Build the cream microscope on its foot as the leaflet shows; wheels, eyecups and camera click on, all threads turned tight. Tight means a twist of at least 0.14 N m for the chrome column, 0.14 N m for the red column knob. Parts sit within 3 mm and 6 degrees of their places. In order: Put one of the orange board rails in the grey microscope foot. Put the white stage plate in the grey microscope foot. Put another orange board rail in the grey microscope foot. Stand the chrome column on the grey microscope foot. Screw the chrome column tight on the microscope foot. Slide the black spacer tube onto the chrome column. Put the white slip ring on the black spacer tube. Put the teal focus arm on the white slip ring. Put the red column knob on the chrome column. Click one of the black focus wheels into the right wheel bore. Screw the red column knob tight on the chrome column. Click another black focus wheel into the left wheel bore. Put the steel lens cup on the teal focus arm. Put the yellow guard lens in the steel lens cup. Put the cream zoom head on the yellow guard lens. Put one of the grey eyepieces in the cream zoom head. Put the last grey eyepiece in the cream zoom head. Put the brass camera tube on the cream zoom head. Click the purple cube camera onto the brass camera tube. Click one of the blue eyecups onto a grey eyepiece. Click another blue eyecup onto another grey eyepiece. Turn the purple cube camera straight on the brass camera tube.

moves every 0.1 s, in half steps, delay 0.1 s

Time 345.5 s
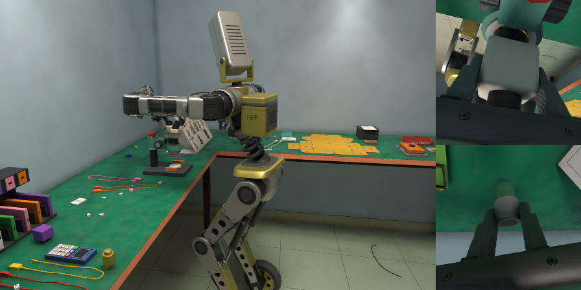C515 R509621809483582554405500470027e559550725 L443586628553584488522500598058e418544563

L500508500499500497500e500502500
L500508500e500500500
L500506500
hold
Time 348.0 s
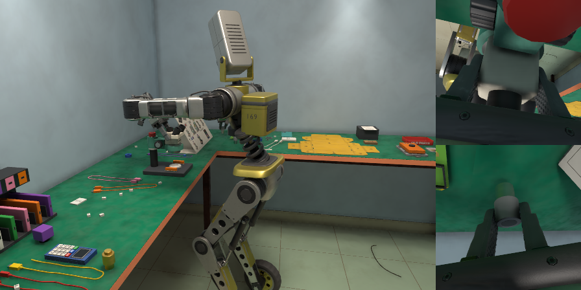C515 R509621809483582554405500470027e559549725 L444594628554584488522500598070e418547562

hold
hold
hold
L500488500
L502470501
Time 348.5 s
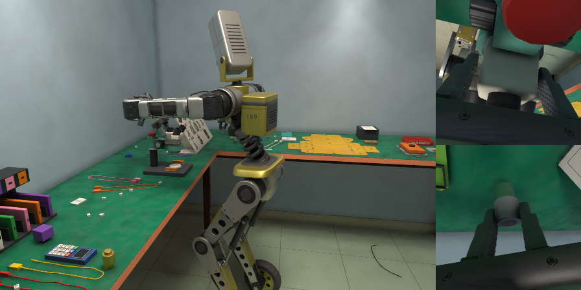C515 R509621809483582554405500470027e559549725 L444594628554583488522500598070e418547563

L502440501e502464501
L501410498e502448501
L501400498
L500414500
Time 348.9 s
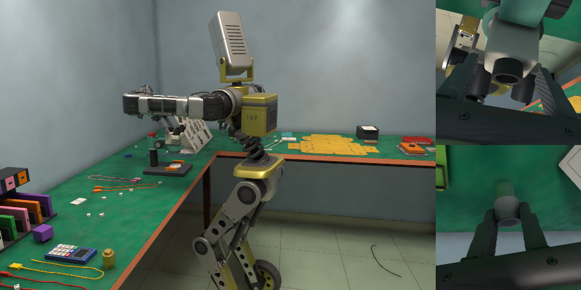C515 R509621809483582554405500470027e559550725 L444579628554583488522500598070e419538563

L500444500
L500474500
hold
hold
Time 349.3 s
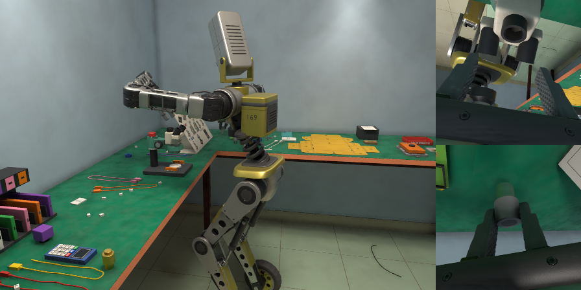C515 R509621809483582554405500470027e559550725 L444569628554583488522500598070e419535564

hold
hold
L500502500
hold
L499502502
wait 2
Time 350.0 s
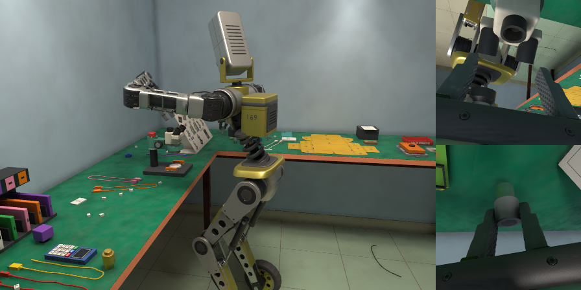C515 R509621809483582554405500470027e559550725 L444569628554583488522500598070e419535564

hold
R488482477 L501480498
R473464450 L501464498
R461446427 L501472498
R454440416 L500490500
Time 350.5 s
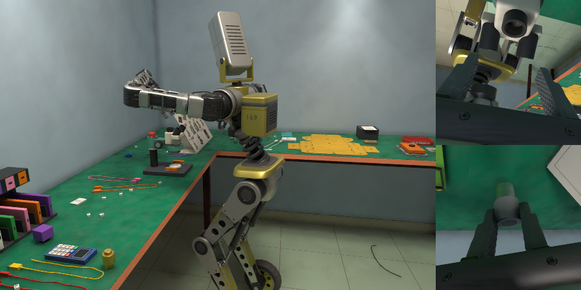C515 R505616802483582555405500470027e565548724 L444564628554583488522500598070e420533564

R451434409
R449434408
R452436407
R450436406
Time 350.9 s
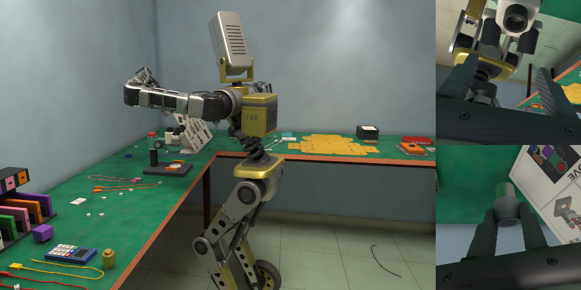C515 R495602783482582555405500470027e569546723 L444564628554583488522500598070e420533564

R449434408
R447436407e472482509 Le500502500
R448436405 Le501492498
R450436406
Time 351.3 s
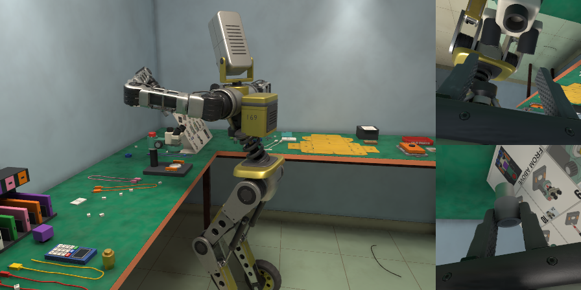C515 R484588763482582555405500470027e564543724 L444564628554583488522500598070e420533564

R452438407
R449436408
R452438412
R456444419e430464501
